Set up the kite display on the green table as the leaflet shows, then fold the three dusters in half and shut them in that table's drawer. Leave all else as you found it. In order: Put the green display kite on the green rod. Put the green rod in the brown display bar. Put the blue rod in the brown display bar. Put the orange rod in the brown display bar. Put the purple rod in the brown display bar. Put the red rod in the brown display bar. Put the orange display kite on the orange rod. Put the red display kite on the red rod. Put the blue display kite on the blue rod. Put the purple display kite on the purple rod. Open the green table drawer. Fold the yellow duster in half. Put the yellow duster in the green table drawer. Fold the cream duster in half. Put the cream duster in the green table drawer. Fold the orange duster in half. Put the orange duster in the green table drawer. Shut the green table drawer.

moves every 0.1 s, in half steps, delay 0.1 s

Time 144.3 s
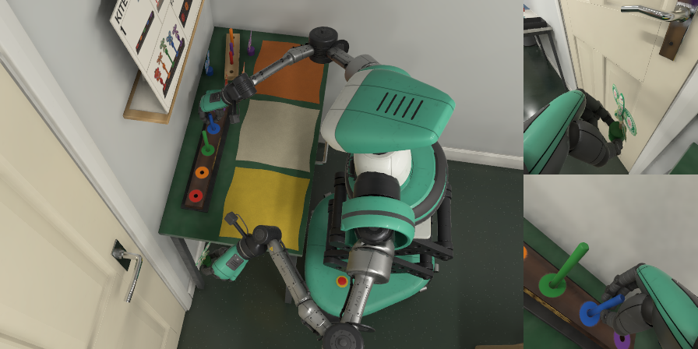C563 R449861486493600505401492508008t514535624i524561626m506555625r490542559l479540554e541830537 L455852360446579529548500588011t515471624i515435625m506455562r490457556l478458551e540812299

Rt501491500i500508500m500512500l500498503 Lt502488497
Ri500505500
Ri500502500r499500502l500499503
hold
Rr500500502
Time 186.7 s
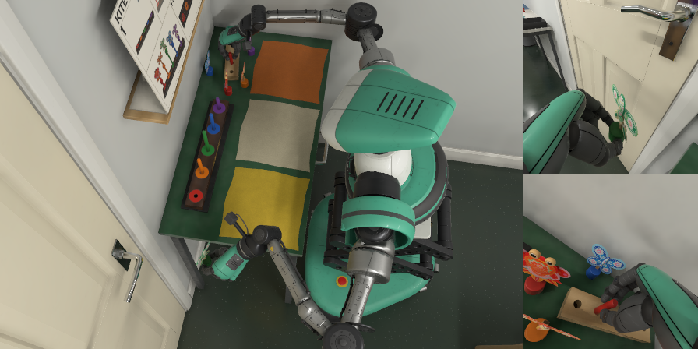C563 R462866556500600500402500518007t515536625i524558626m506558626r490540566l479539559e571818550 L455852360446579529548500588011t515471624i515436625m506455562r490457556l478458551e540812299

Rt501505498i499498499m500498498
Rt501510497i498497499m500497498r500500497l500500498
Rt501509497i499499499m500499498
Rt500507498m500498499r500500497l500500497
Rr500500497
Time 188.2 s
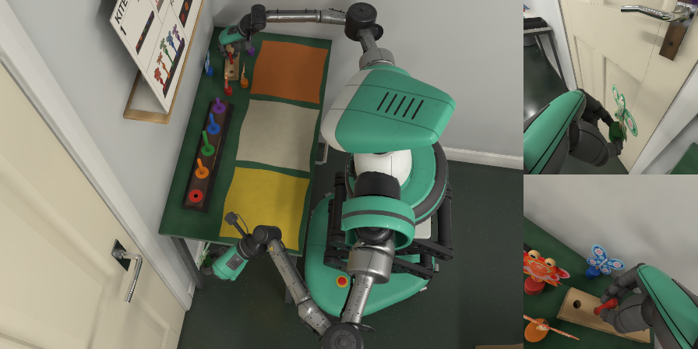C563 R462865556500600500402500518004t515538624i524556626m507556625r490542559l478541554e571818550 L455852360446579529548500588011t515471624i515436625m506455562r490457556l478458551e540812299

R502478499l500500499
R500478500
R500482500i499496498
R500486500e503492501
R500490500
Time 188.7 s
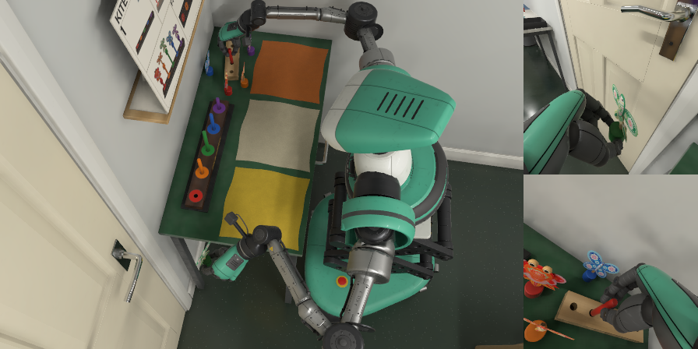C563 R462860556500600500402500518004t515538625i524556625m507556626r490542558l478541553e571817550 L455852360446579529548500588011t515471624i515436625m506455562r490457556l478458551e540812299

hold
hold
hold
R503484501
R503464501
R500442500
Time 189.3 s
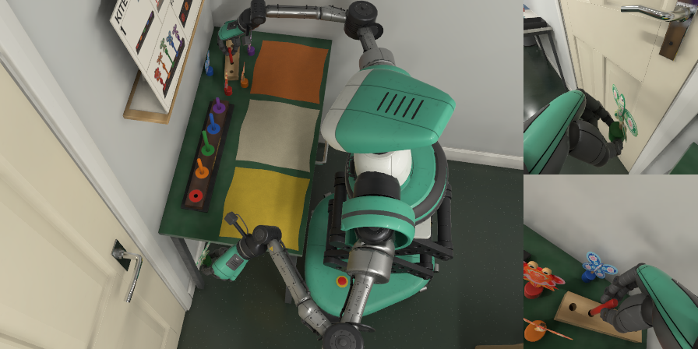C563 R463858556501600500402501518004t515538625i524556625m507556626r490542558l478541553e570816550 L455852360446579529548500588011t515471624i515436625m506455562r490457556l478458551e540812299

R501430497
R500428488
R500436477
R499450456
R498464440500498500500
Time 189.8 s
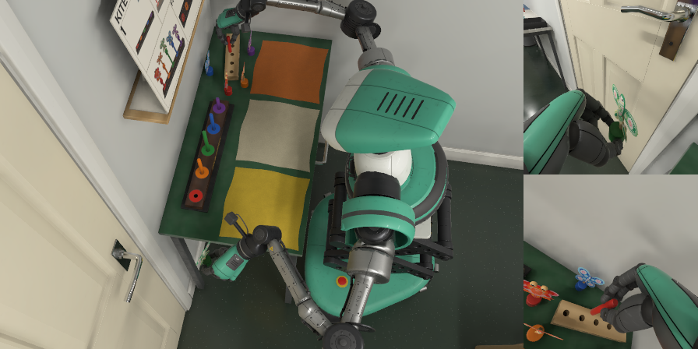C563 R463843554500600500402500518004t515538625i524556625m507556626r490542558l478541553e568815550 L455852360446579529548500588011t515471624i515436625m506455562r490457556l478458551e540812299

R498480428500496500500
R499492426498496501500
R498498424498496501500
R498498424500494500500e483504496
R498498421500494500500e481502495
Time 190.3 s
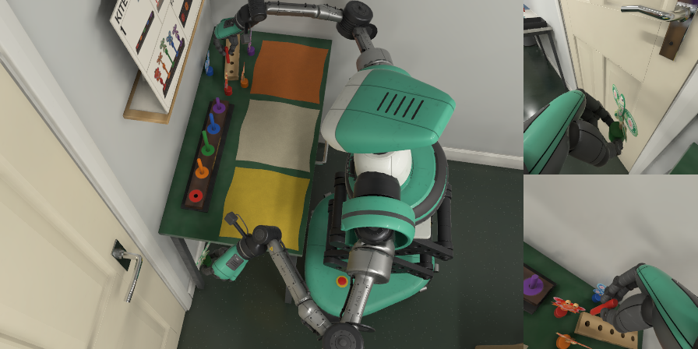C563 R462837535500600500401500516004t515538625i524556625m507556626r490542558l478541553e565816549 L455852360446579529548500588011t515471624i515436625m506455562r490457556l478458551e540812299

R500498423500494500500
R497500422498494501500
R498500424498494501500
R498498424500494500500
R498498424500494500500
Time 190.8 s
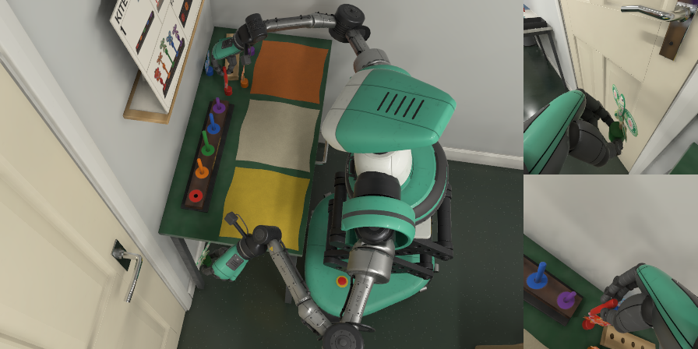C563 R461837514499600500401499510004t515538625i524556625m507556626r490542558l478541553e558817547 L455852360446579529548500588011t515471624i515436625m506455562r490457556l478458551e540812299

R498498421498494501500
R498498421498494501500
R497498422500494500500e454504479
R493500424500494500500
R491500424500492500500
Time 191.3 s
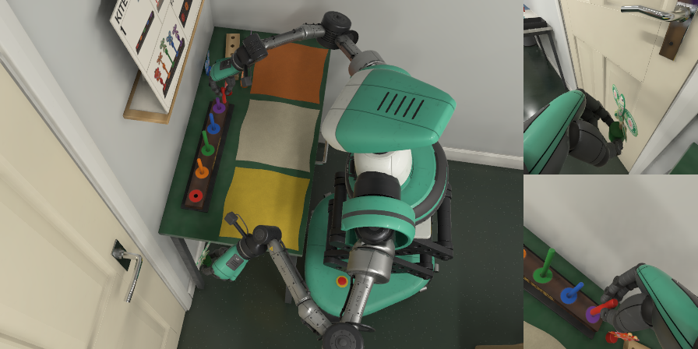C563 R461836494499600499400499505004t515538625i524556625m507556626r490542558l478541553e548820543 L455852360446579529548500588011t515471624i515436625m506455562r490457556l478458551e540812299

R489500425500492500500
R486498424501492502500
R486500424501490502500
R486500424500490500500
R486500424498492501500
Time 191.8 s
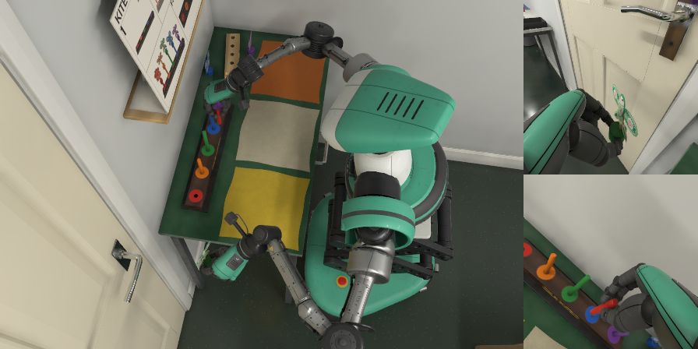C563 R457837474498600500400498497004t515538625i524556625m507556626r490542558l478541553e534822534 L455852360446579529548500588011t515471624i515436625m506455562r490457556l478458551e540812299

R486500424498492501500e456496459
R487500426500492500500
R489500425500490500500
R488500423500490500500
R486500424498492501500
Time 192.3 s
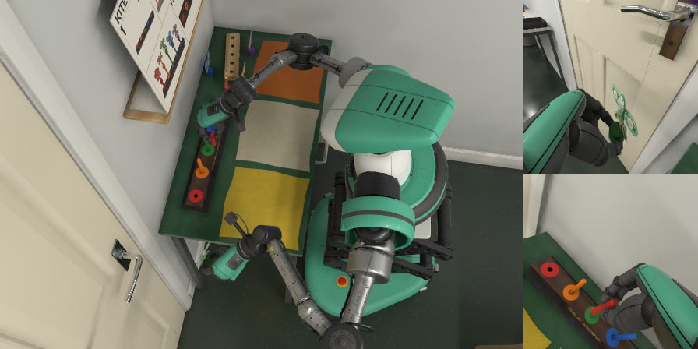C563 R454837453499600499401499489004t515538625i524556625m507556626r490542558l478541553e522822522 L455852360446579529548500588011t515471624i515436625m506455562r490457556l478458551e540812299

R486502424499492503500
R482506429501492502500
R475510433500494500500
R467518438e475494447
R460526442
